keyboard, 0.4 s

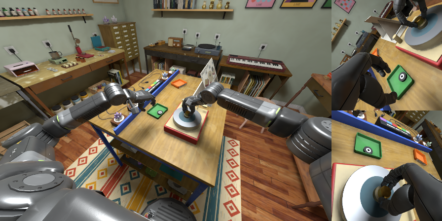R 130 449 468, 0 100 0, -46 0 89, 21, tips 15 29 123, 24 65 125, 5 65 125, -10 41 58, -21 40 53. L -101 416 483, 6 95 31, -75 25 -61, 44, tips 15 -17 124, 23 -77 125, 6 -76 125, -10 -40 66, -21 -39 60. Base. Camera 579, 0 68 73, 100 0 0

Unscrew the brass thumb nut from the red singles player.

R> w1 q34 x15 ring 0 0 -1 little 0 1 -1
